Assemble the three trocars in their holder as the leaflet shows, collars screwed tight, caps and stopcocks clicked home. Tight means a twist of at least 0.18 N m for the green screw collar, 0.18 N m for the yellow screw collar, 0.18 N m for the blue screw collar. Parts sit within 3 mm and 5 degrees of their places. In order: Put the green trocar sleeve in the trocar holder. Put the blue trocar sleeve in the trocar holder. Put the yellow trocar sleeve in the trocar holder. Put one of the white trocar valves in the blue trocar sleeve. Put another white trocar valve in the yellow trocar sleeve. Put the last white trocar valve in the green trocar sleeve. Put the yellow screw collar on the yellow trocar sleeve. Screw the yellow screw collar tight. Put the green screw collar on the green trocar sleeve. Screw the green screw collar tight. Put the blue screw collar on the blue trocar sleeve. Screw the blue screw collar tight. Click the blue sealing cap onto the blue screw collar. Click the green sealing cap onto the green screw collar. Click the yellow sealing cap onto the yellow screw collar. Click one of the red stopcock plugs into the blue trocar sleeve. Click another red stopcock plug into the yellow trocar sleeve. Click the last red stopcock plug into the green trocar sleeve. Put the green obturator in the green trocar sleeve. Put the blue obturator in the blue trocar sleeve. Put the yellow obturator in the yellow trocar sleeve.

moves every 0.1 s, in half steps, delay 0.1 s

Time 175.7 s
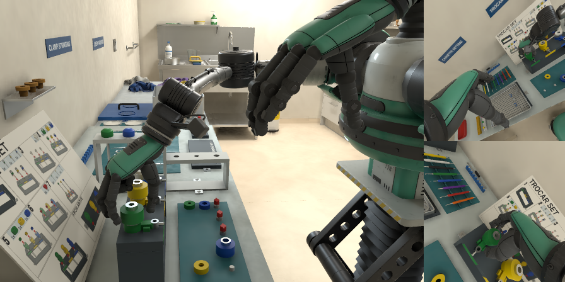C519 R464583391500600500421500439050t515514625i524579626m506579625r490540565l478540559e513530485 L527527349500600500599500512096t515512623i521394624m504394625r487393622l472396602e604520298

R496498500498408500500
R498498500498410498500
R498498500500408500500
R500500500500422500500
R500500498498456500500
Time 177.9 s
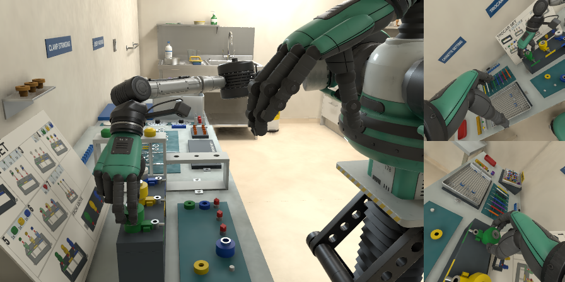C519 R463583392500600500499500400032t515525624i524573625m506572624r490540563l479540556e513536479 L527527349500600500599500512096t515512623i521394624m504394625r487393622l472396602e603520298

R502498500500578500500t504533487i497479494m500482494l500500498
R502500500500590502500t502528491i499483496m500486496r500500497l500500498
R502500498498590500500t502525492i499485497m500488496l500500498e500494518
R500500498498592500500t502523493i499486497m500489497r500501497l500501498e502524498
R500500498498600500500t502520494i499488497m500491497l500501498
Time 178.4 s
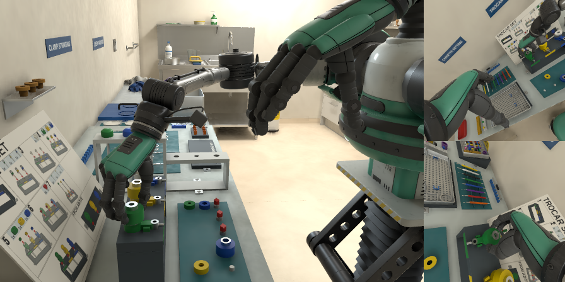C519 R463583392500600500437500423034t514524624i524572625m506571625r490540559l479540553e513531488 L527527349500600500599500512096t515512623i521394624m504394625r487393622l472396602e603520298

R500498496500610500500t502520495
R498498496500618500500t503525493i498486497m500488497r499501499l500501499
R498498498500618500500t505533489i497483496m500485495l500501499
R498498500502600500500t509535487m500484494r500501499
R500498500502574500500t512534488i498486496r500501499
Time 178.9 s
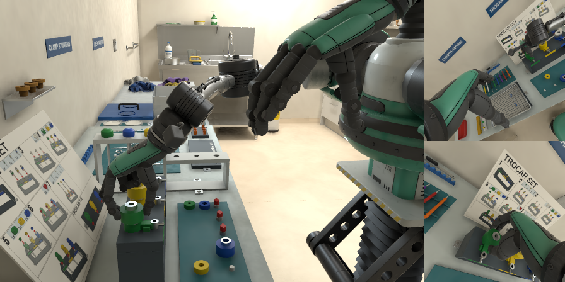C519 R463583391499600498400499507033t507523624i524569625m507572625r490542557l478542551e513534475 L527527349500600500599500512096t515512623i521394624m504394625r487393622l472396602e603520298

R500498502502542500500t516531491i498488497m499485495r500502499
Rt518528492i497490497m498485495
Rt520525494i497492498m498488496
Rt520521495i497494498m499490497
Rt517518496i497495498m500491497
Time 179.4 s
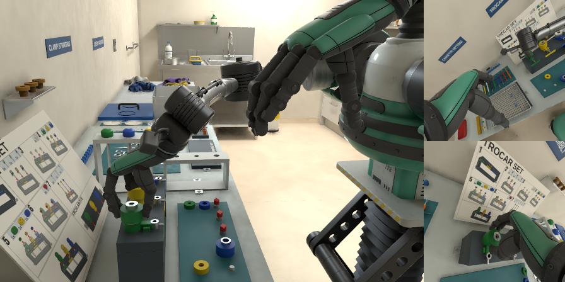C519 R463583391499600499405499530033t508523624i525569625m506572625r490543556l478542551e515535465 L527527349500600500599500512096t515512623i521394624m504394625r487393622l472396602e603520298

Rt511513498i498496499m500493498
Rt502504500i499498500m500498500
Rt498500500i500499500m499500500
Rt498500499i501500500m500502500
Rt499500499i500501500m500502500
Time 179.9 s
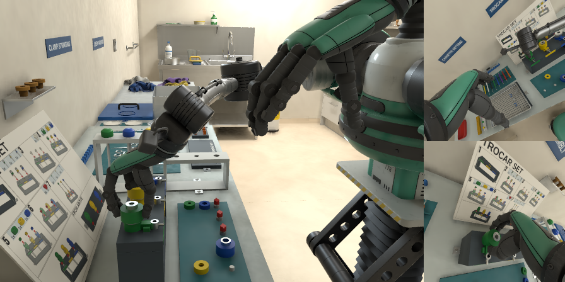C519 R463583391499600499405499531036t509520624i525570625m506573625r490543556l478542551e515534465 L527527349500600500599500512096t515512623i521394624m504394625r487393622l472396602e603520298

R502500500500502500500t500499500i500502500m500503500
Rt501494500i500506500m500506500r500499501l500499501
Rt504489500i499513500m500511500r500499502
Rt505492500i499510500m500508500r500498506l501498505
Rm500503500r500499504l501499504
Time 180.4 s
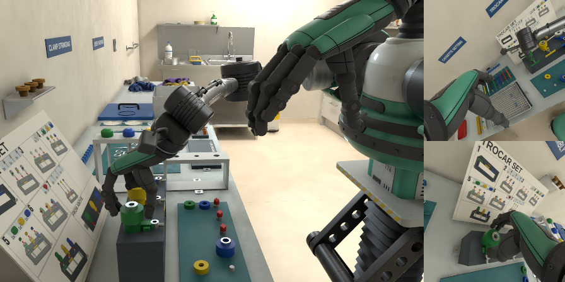C519 R463583391499600500405499532053t511513624i525580625m506582625r490542557l478541552e515534465 L527527349500600500599500512096t515512623i521394624m504394625r487393622l472396602e603520298

Rt503500501i499501500m500499500r500499506
Rr500499505l501499503
R500494500t501501500
R500470500l500499503e498480502
R502442500500498500500r500500501e496468502
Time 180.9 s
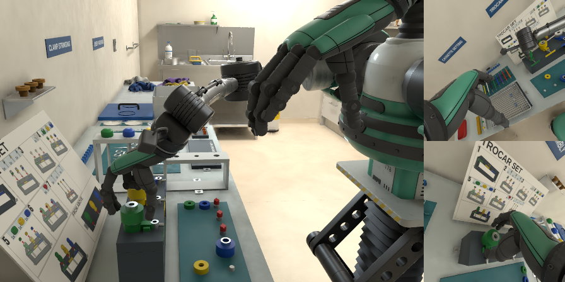C519 R463582391499600500405499532056t515511624i524583625m506583625r490540565l479539558e515534465 L527527349500600500599500512096t515512623i521394624m504394625r487393622l472396602e603520298

R509434505500490500500e494468519
R523448513500480500500
R543480525500468500500
R562510534500460498500
R579540544500456498500
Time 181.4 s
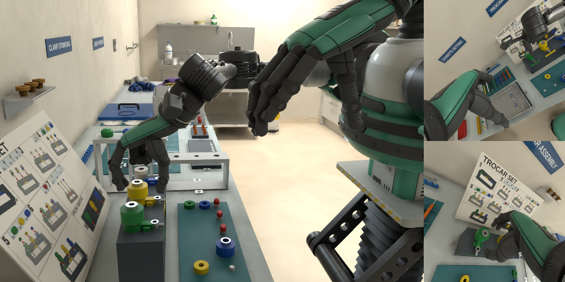C519 R469571394498600499401499515056t515512624i524583625m506583625r490540566l478538559e513529472 L527527349500600500599500512096t515512623i521394624m504394625r487393622l472396602e603520298

R587558547500454498500e505528597
R589572547500456498500e511530592
R587576545500458498500e516528583
R587578545500456498500
R584576542500456500500
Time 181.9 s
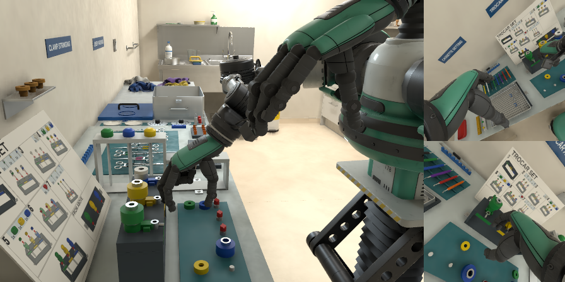C519 R491587405499600499403499477056t515512624i524583625m506583625r490540566l478538559e515536495 L527527349500600500599500512096t515512623i521394624m504394625r487393622l472396602e603520298

R576572539500464500500
R564564534500476498500
R542552521500488498500
R519540510
R506522503
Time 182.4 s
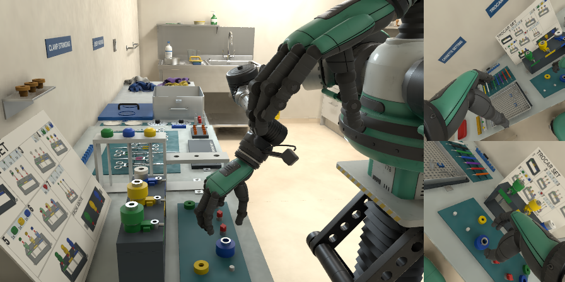C519 R506603413499600499411499455056t515512624i524583625m506583625r490540566l478538559e521544510 L527527349500600500599500512096t515512623i521394624m504394625r487393622l472396602e603520298

hold
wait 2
R500498500500498500500
R500502500
R500522500e500504496
R502542500502500500500e501512492
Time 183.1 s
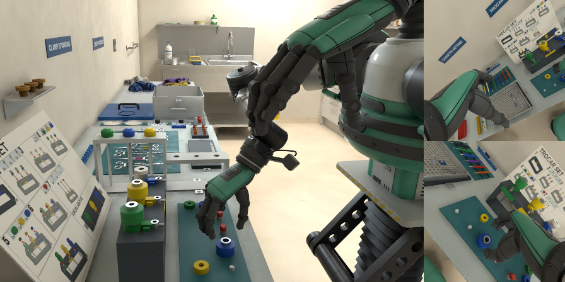C519 R507605414500600499411499454056t515512624i524583625m506583625r490540566l478538559e522545510 L527527349500600500599500512096t515512623i521394624m504394625r487393622l472396602e603520298

R502550500e503518492
R502546500
R502530500
hold
hold
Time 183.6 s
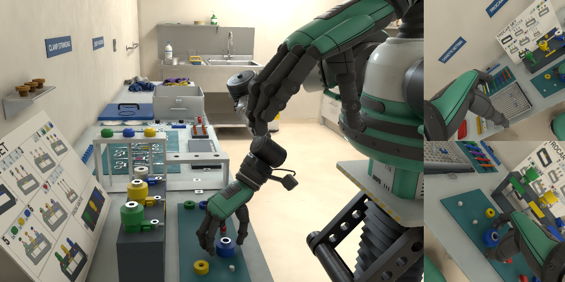C519 R507615414500600500411500454056t515512624i524583625m506583625r490540566l478538559e522549509 L527527349500600500599500512096t515512623i521394624m504394625r487393622l472396602e603520298

R500500500
Rt500503500i500497500m500497500
Rt500508500i500492500m500491500
Rt500512500i500488500m500488500
Rt500508500i500492500m500492500
Rt501513498i499494499m500494498r500500499l500501500
Rt503531490i498486496m500487494r500500497l501501498
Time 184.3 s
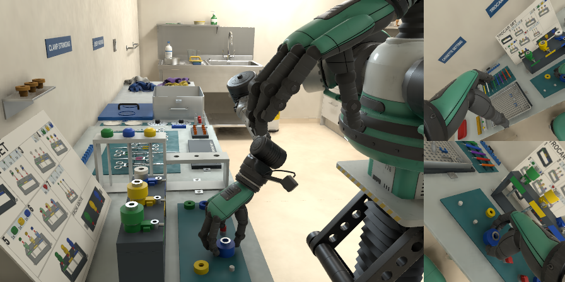C519 R507616414500600500411500454037t515520624i524573626m506572626r490540566l478538559e522549509 L527527349500600500599500512096t515512623i521394624m504394625r487393622l472396602e603520298

Rt506547478i498476492m499478490
Rt506549475i498474491m499476489r500500497l501501497
R500496500t506549475i497472490m499474489r500500497
R500482500l500500498
R498466502t506544479i496474492m501476491r500500497l500500498
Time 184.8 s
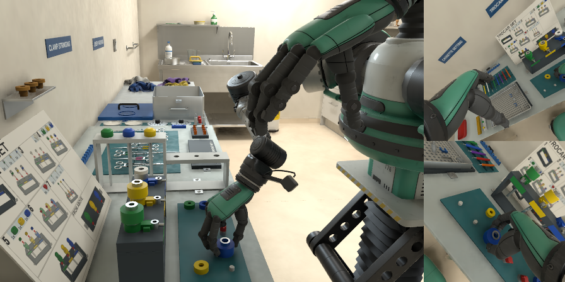C519 R507616414500600500411500454032t515525624i525572625m504571624r490540562l479540556e522549509 L527527349500600500599500512096t515512623i521394624m504394625r487393622l472396602e603520298

R483454510498496500500t504539483i497478494m502481493l500500498
R463448520498492500500t503532488i498482495m502485494r500501497l500501498
R448444530496478503500t501524493i498486497m501488496r500501497l500501498
R441442535491464505500t500517496i498490498m501492498l500501498e524444567
R431436542487452507500t500513497i498492498m501494498r500501498l500501498
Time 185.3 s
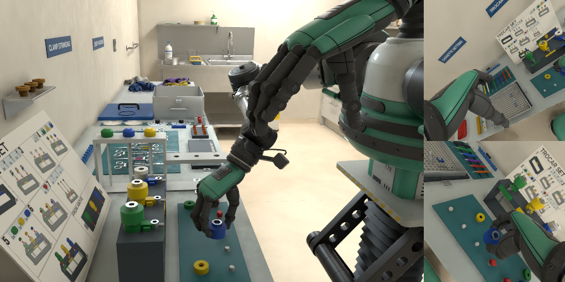C519 R501604417499600498414498448033t515523624i524572625m505571625r490541558l479541553e523542515 L527527349500600500599500512096t515512623i521394624m504394625r487393622l472396602e603520298

R424428545485446508500
R422426545485448508500t502520495i499489498m500491497r499501499
R422430543487454509500t503531490i498484496m500486495r499501500
R425436541487458507500t505543482i497477493m500480492
R429442540487458507500t505544481m500479492
